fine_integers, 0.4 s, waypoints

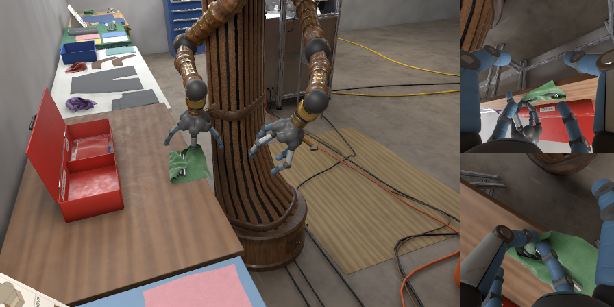R -91 -470 903, -25 18 -95, 45 -85 -28, 0, tips 0 -11 176, 116 0 177, 0 8 175, -115 0 177. L 241 -474 932, -56 -12 -82, 71 -57 -40, 119, tips 0 70 179, 70 0 179, 0 -69 179, -69 0 179. Base. Camera 654 -1505 1599, -42 75 -51, 88 47 -3
-9145,-46955,90323,-27959,-7188,2946,0,0,-1105,17638,11553,-18,17684,-33,805,17498,-11539,20,17723,24096,-47375,93228,-25065,-13529,8543,11937,0,6962,17873,6957,9,17852,0,-6935,17858,-6925,-4,17860,0,0,0

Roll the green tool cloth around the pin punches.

-10950,-43494,89057,-26307,-6927,3360,0,0,-600,17438,11453,-18,17684,-9,279,17151,-11524,20,17725,24088,-47377,93213,-24980,-13638,8584,11949,0,6916,17876,6920,9,17856,0,-6975,17861,-6887,-5,17864,6,-13,1
